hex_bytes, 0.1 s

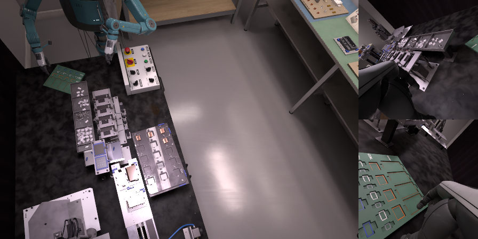R -849 1409 1072, 6 100 1, 13 0 -99, 39, tips 15 10 124, 15 84 125, 6 43 74. L -379 1254 1066, -3 100 1, 17 -1 98, 40, tips 15 -9 124, 15 -85 125, 6 -44 74. Base. Camera 1634, 5 89 44, 100 -6 0

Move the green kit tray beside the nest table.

7D57FD80F7F38158E99758008008008008008008008008008FC77384B7F481E829944800800800800800800800800800800800800
